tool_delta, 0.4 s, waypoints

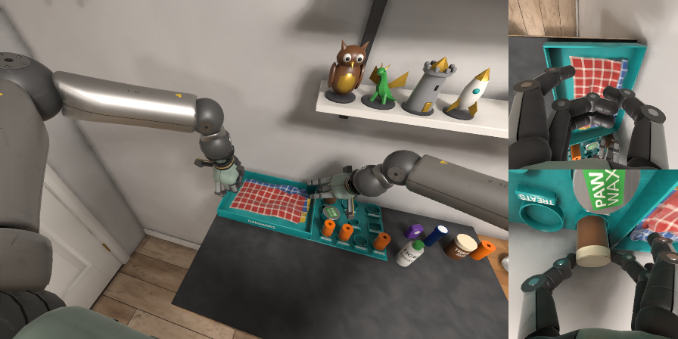R 274 570 498, -2 81 59, -100 0 -4, 41, tips 0 -30 144, 23 78 145, 0 29 146, -23 82 143. L -68 535 488, 10 95 29, 30 -31 90, 0, tips 0 22 137, 23 -32 146, 0 20 110, -23 20 110. Base. Camera 651, 0 69 72, 100 0 0

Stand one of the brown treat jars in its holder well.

R503500503500500500485t500513497i500500500m500481494r500500500 Lt500501501i500499500m500500500r500500501 B500500500
